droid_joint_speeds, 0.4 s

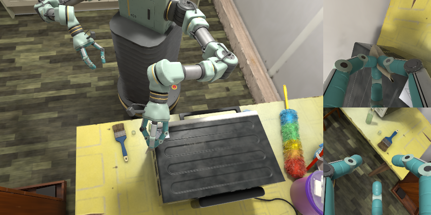R joints 66 44 -53 132 -125 80 -95, 440 -39 264, 29 71 -64, 91 -42 -5, 55, tips 0 -36 147, 31 18 147, -31 18 147. L joints 102 52 -82 90 -154 98 -92, 675 405 382, 70 28 -66, 1 -93 -38, 2, tips 0 9 144, 7 -4 143, -8 -5 144. Torso joints 251. Camera 867 501 1068, -43 -18 -89, -49 87 6

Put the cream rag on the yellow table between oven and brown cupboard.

[0.00, 0.00, 0.00, 0.00, 0.00, 0.00, 0.00, 0.61, 0.000, 0.000, 0.000, 0.000, 0.000, 0.000, 0.000, 0.000, 0.000, 0.01, -0.43, -0.27, -0.30, 0.13, -0.32, 0.29, 0.90, 0.000, 0.000, 0.000, 0.000, 0.000, 0.000, 0.000, 0.000, 0.000, -0.001]
